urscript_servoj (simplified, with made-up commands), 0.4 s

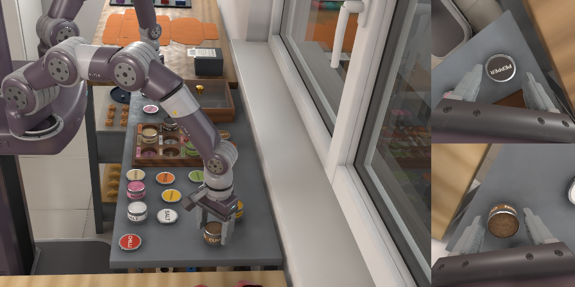R joints 25 52 17 68 1 43 -71, 507 -399 37, -1 1 -100, -70 71 1, 68. L joints 35 29 30 106 0 15 -80, 338 380 35, 0 0 -100, 70 71 0, 70. Torso joints 694. Base. Camera 376 -1296 893, 11 83 -55, 99 -9 6
right: servoj([0.4438, 0.9126, 0.2998, 1.1898, 0.0098, 0.7470, -1.2320])
right: rq_move(72)
left: servoj([0.6067, 0.4983, 0.5233, 1.8465, 0.0066, 0.2701, -1.3941])
left: rq_move(65)
set_torso([0.694])
set_base([0.000, 0.000, 0.0000])

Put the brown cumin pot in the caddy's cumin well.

right: servoj([0.4419, 0.9083, 0.3007, 1.1932, 0.0098, 0.7470, -1.2302])
set_base([0.000, 0.000, 0.0002])
